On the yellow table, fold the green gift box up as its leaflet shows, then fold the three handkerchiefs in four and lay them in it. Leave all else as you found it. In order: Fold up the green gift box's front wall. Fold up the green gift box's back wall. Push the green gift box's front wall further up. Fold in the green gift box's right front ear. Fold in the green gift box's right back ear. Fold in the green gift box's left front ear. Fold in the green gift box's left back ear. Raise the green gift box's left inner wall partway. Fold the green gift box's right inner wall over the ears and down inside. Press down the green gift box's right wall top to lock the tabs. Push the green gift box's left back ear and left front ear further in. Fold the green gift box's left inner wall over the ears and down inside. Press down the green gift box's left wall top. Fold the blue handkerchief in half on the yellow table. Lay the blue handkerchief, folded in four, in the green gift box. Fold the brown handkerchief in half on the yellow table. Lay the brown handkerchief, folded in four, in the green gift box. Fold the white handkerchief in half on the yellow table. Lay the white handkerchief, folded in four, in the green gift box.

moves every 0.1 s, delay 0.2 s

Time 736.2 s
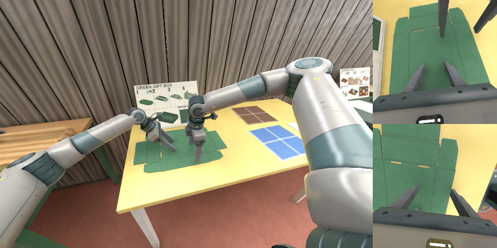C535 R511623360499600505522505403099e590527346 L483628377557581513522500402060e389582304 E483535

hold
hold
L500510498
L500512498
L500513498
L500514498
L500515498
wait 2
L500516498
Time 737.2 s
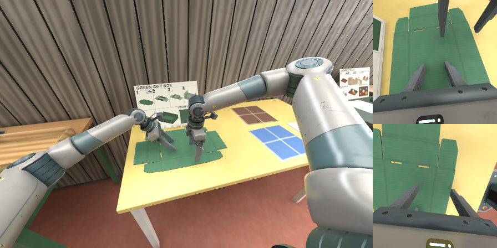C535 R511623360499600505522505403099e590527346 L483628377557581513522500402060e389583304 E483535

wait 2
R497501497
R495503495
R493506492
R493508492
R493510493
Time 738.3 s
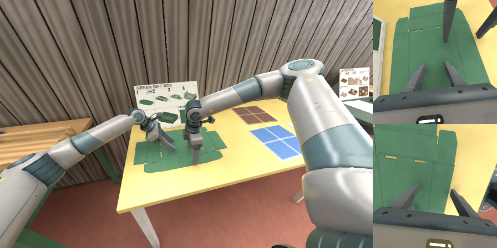C535 R507627357499600505522505403099e587529348 L483628377557581513522500402060e389583304 E483535

R499506500
hold
hold
hold
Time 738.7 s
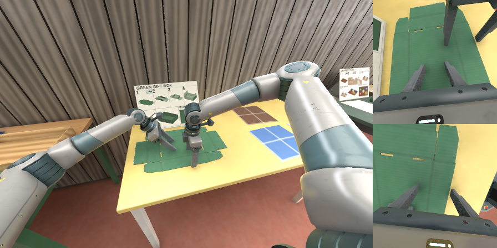C535 R507630357498600505522505403099e586530349 L483628377557581513522500402060e389583304 E483535

hold
hold
hold
R500501501
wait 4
R499500501
R499500503
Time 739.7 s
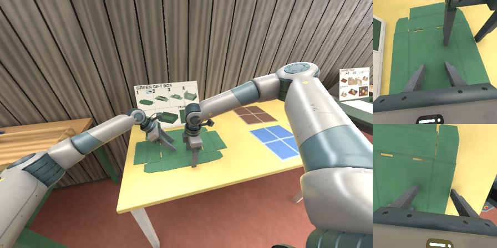C535 R507630357498600505522505403099e586531349 L483628377557581513522500402060e389583304 E483535

R499500504
R499500504
R499500504
R499500505
R499500504
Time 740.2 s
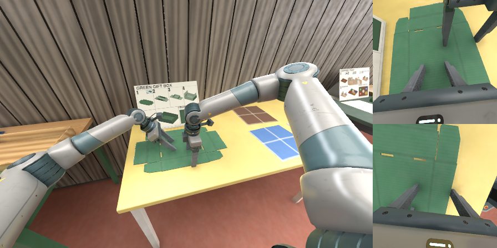C535 R506630358498600504522505403100e586531349 L482628377557581513522500402060e389583304 E483535

hold
hold
hold
R499499504
R499498504
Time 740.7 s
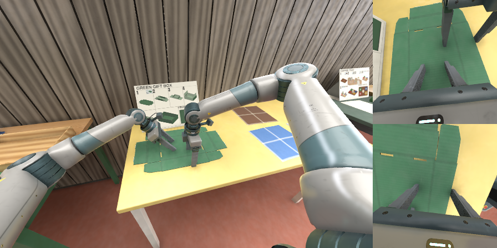C535 R506630358499600504522504403100e586531349 L482628377557581513522500402060e389583304 E483535

R499497505
R499496505
R499496504
R499495504
hold
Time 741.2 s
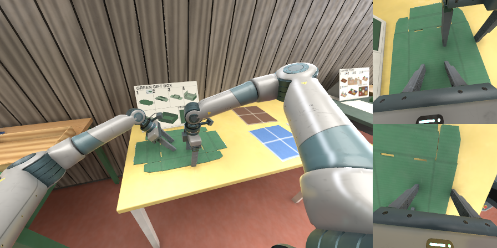C535 R506629358499600504522504403101e586531349 L482628378557581513522500402060e389583304 E483535

hold
hold
hold
R499498504
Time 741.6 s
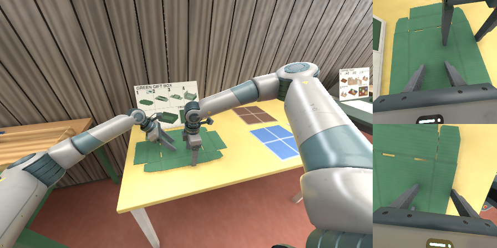C535 R506629358499600504522504403100e586530349 L482628377557581513522500402060e389583304 E483535

R499497505
R499495506
R499493506
R498491507
R498490507
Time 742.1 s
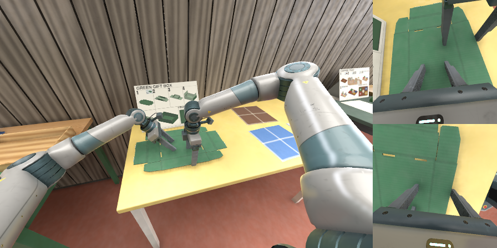C535 R506628358499600504522504403101e586530349 L482628378557581513522500403060e389583304 E483535

R497489508
R497489509
R497489510
R498490507501500500500
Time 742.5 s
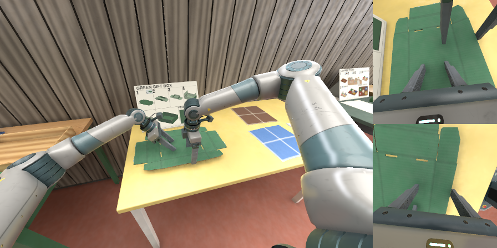C535 R506625360499600504522504403099e586529348 L482628378557581514523500403060e389583304 E483535

R499491506
R499491506
R498492507
R498493508
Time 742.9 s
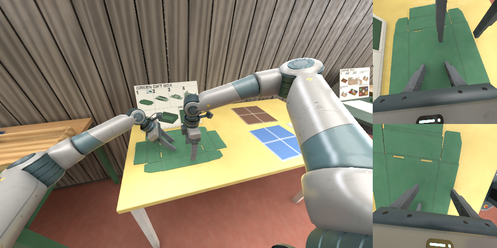C535 R505622362499600505522505403099e586527348 L482628377557581514523500403060e389583304 E483535

R498494509
R498494510
R498495510
R497496509
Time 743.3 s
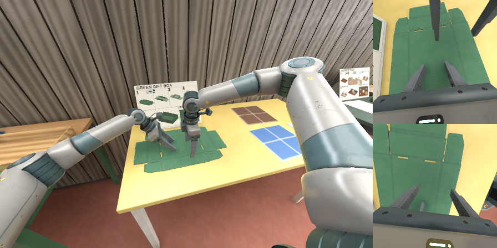C535 R505620365499600505522505403099e586527348 L482628377557581514523500403060e389583304 E483535

R498497508
hold
hold
hold
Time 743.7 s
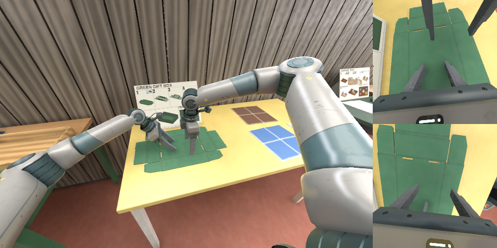C535 R504619367499600505522505403099e585527348 L482628377557581514523500403060e389583304 E483535

hold
R501501494
R502503488
R502506482
R502509480
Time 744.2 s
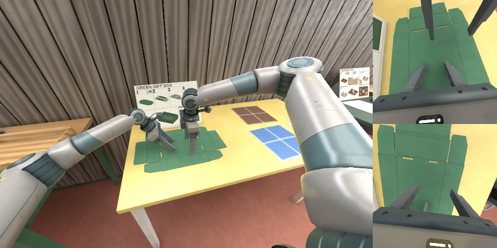C535 R504619366499600505522505403099e585527348 L482628377557581514523500403060e389583304 E483535

R502512480499499500500
R501514482
R500516485
R499516489
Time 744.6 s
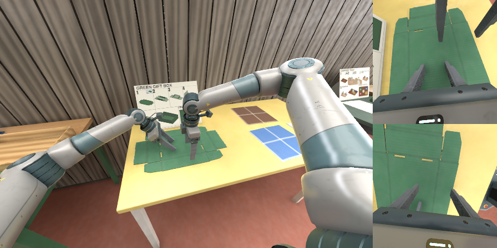C535 R505622360499600505523505403099e586528348 L482628377557581514523500403060e389583304 E483535

R498516492
R498516495
R498513497
R499509499
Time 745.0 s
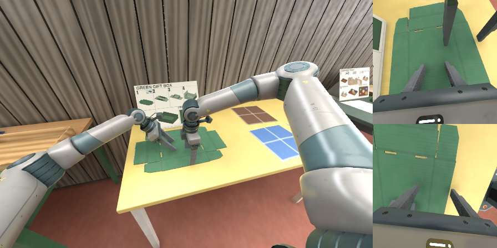C535 R505628357499600504523505403099e585531349 L482628377557581514523500403060e389583304 E483535

hold
R500502500
hold
hold
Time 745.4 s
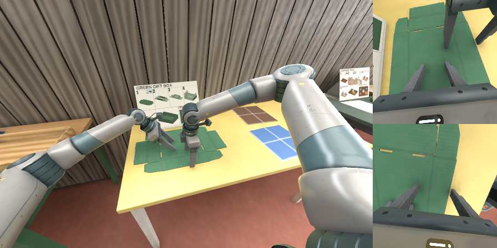C535 R504630357499600504523505403099e584532350 L482628377557581514523500403060e389583304 E483535

hold
R500500501
R499500503
R499501505
R498501506
R498500507
R498500508
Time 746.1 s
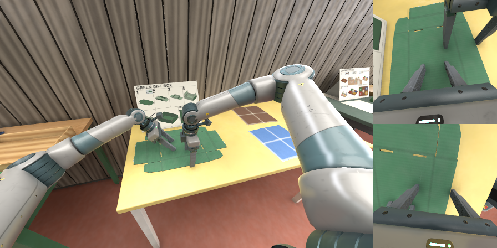C535 R504630357499600504523504403100e584533350 L482628377557581514523500403060e389583304 E483535

R498500507
R499500506
hold
hold
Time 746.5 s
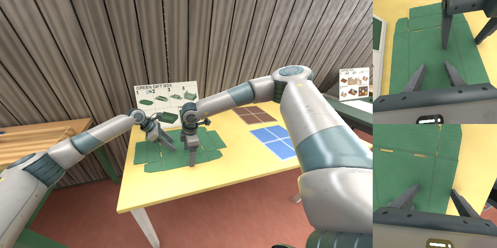C535 R504630358499600503523503403101e584533350 L482628378557581514523500403060e389583304 E483535

R499499506
R499497506
R499496506
R498494507
R498493507
R498492507
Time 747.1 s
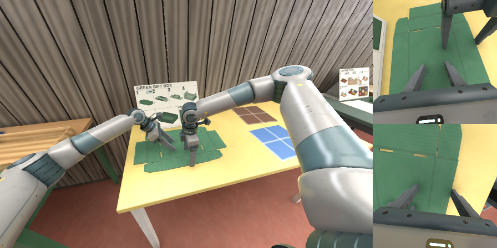C535 R504630358499600502523503403101e584533350 L482628378557581514523500403060e389583304 E483535

R498492506
hold
hold
hold
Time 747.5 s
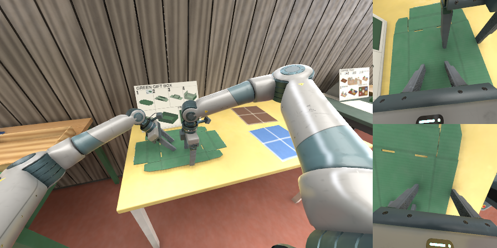C535 R504628358499600502523502403101e584532350 L482628378557581514523500403060e389583304 E483535

hold
R498498506 L500517497
L500520497
L500522497
R498499507 L500523497
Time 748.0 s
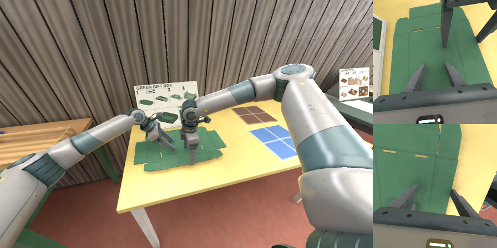C535 R504628358499600503523503403101e584532350 L482628378557581514523500403060e389583304 E483535

R498499507 L501524497
L501525497
hold
hold
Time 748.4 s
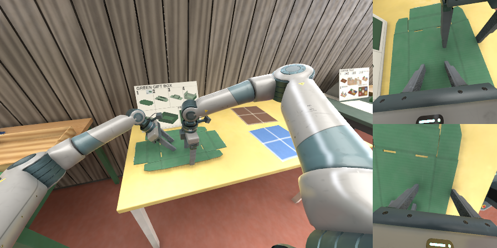C535 R504628359499600503523503403101e584532350 L482629378558580514523500403060e389584305 E483535

R498499508
R497499509
hold
R497499510
hold
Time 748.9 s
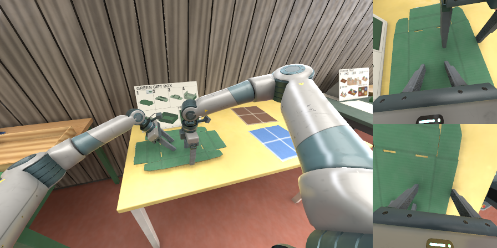C535 R504628359499600502524502403102e584532351 L482629379558580514523500403060e389584305 E483535

R497499510503500501507
R500501500500500500500 L501501501500500500500
hold
hold
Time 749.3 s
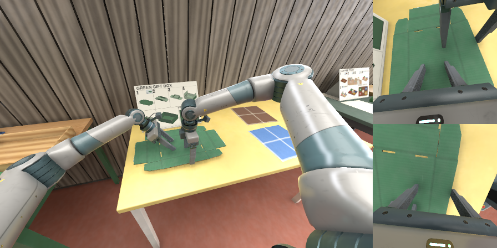C535 R504628359500600502524502403101e583532350 L482628378558580514524500403060e389584304 E483535

hold
hold
hold
L500504498
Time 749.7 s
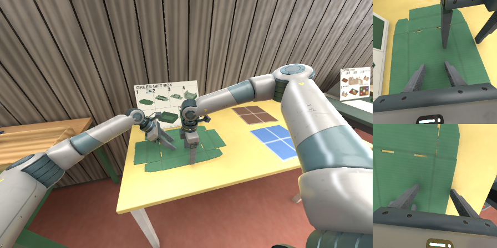C535 R504628358500600502524502403099e584532349 L482628378558580514524500403060e389583303 E483535

L500507498
L500509498
L500511498
L500512498
L500513498
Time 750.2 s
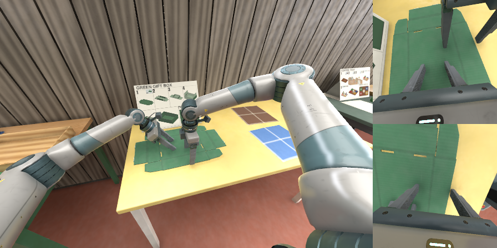C535 R504628358500600502524502403099e584532349 L482628378559580514524500403060e389584303 E483535

hold
L500514498
hold
hold
R501501500501499500500
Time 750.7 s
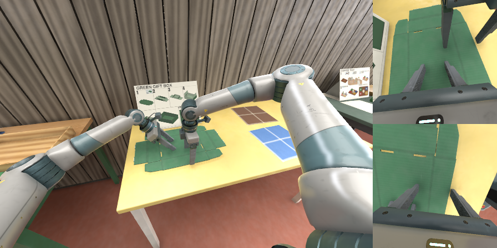C535 R504628359500600502524502403099e584532350 L482628378559579515524500403060e389585303 E483535

R502503500502498501500
R502504500
R502505500502499501500
R501504500
R501504501
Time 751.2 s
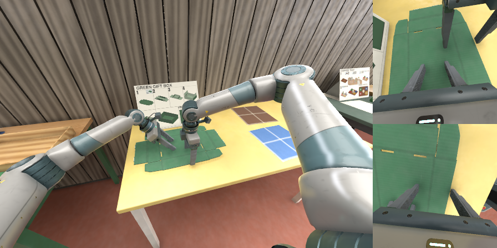C535 R505629359499600504525504403099e585533349 L482628378559579515524500403060e389585303 E483535

hold
hold
hold
hold
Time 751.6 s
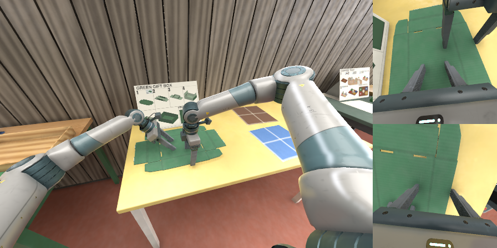C535 R505630359499600504526505403099e585533350 L482628378559579515524500403060e389585303 E483535

R500500500
R499500502
R499501503
R499501504
R498500505
hold
R499500504
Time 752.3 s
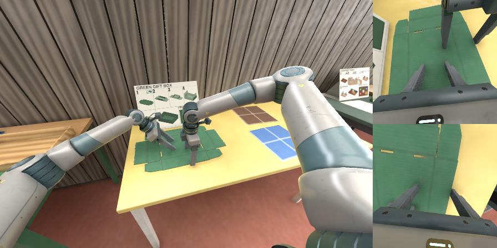C535 R505630359499600504526504403100e585534350 L482628378559579515524500403060e389585303 E483535

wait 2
R499499504
R499498504503500501500
R498496504505500501500
R498493505507500502500
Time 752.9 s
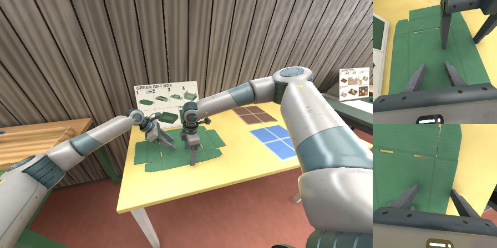C535 R505630360499600503526503403101e585534350 L482628379559579515524500403060e389585303 E483535

R498491505508500502500
R498489505510500503500
R498488506512501504500
R498487506513501504500
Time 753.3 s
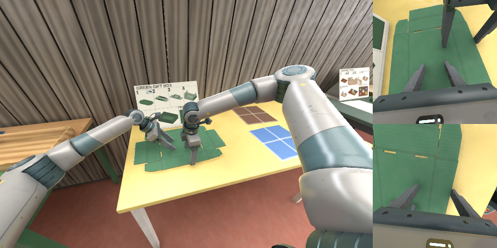C535 R505628360497599510526510404101e586532349 L482628379559579515524500403060e389585303 E483535

R498486506513501504500
R497487506511500504500
R497491506508500503500 L501514497
hold
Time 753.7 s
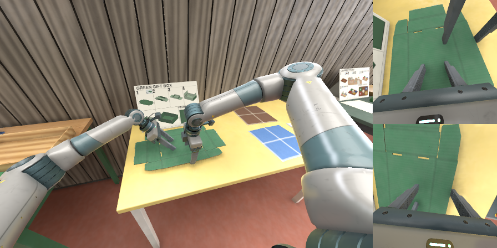C535 R505625360494597522525523406101e588530348 L482628379559579515524500403060e389585303 E483535

hold
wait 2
R498496505503501501500
R498494505505501502500
R497492506508501502500
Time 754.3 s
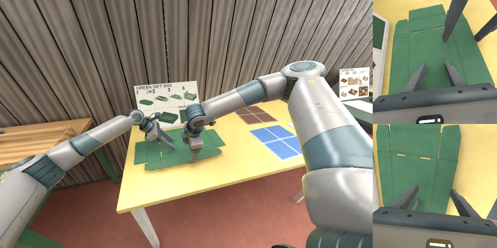C535 R505624360493597524525525407101e588529348 L482628379559579515524500403060e389585303 E483535

R497490507510501503500
R497488508510501503500
R496487508511500504500
R496487509511500504500
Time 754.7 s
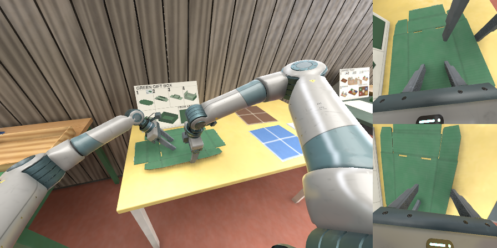C535 R505622361492595530525531408101e589528347 L482628379559579515524500403060e389585303 E483535

R496487509512501504500
R496487509511501504500
R496488509510501504500
R496490509508501503500
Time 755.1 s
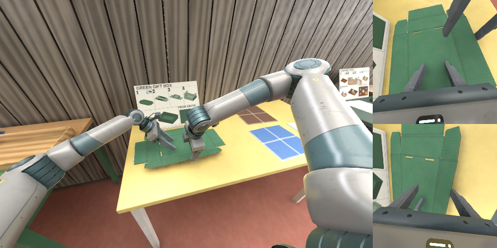C535 R504619361490592539524540412101e590527347 L482628379559579515524501403059e389585304 E483535

hold
R496496507505501502500
R497498506
hold
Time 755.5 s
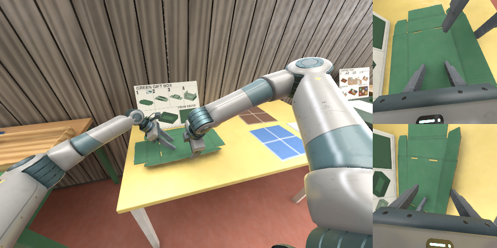C535 R504616362489589544524545414101e590527346 L482628379559579515524500403059e389585304 E483535

hold
R497496508502501502500
R496494511501501502500
R495492515499501501500
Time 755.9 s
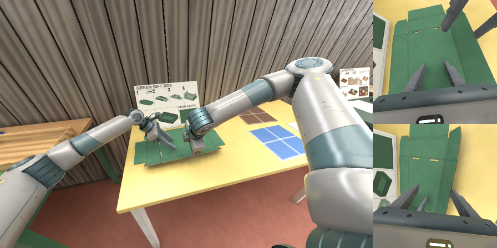C535 R504616363488589545523546414101e590527346 L482628379559579515524500403059e389585303 E483535

R495493518496501500500
R494494520494501499500
R494496521492501498500
R494498521490501497500
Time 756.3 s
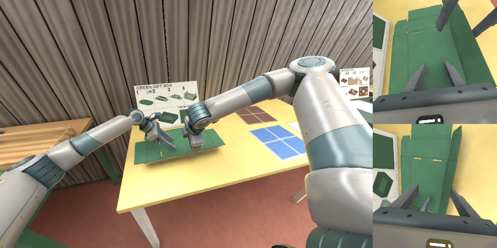C535 R503614367489591540523541412100e590526346 L482628379559579515524500403059e389585303 E483535

R494500520490501497500
R495502520489500497500
R495503519490500498500e487503505
R495504519491500498500
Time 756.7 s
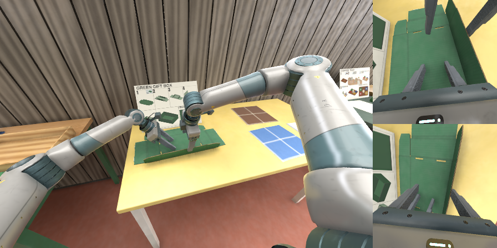C535 R501614372492596528524529407100e587526347 L482628379559579515524500403059e389585303 E483535

R496504517492501498500
R496504515494501498500
R497503512496500499500
R498502508
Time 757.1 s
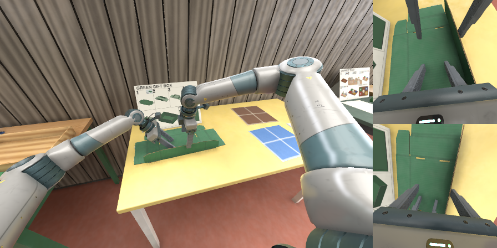C535 R500615377495598517524518405100e583527348 L482628379559579515524500403059e389585303 E483535

R499501504500500500500
R501499499499500500500
R502499493498500499500
R504499489496500499500
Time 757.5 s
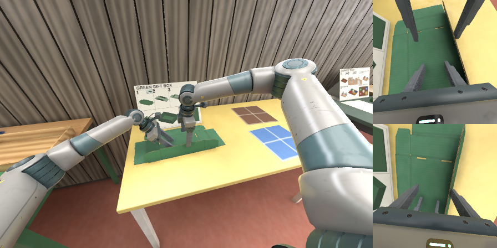C535 R499616378496599514525515404100e582528349 L482628379559579515524500403059e389585303 E483535

R504499487496500498500
R503499490
R502499494498500499500
hold
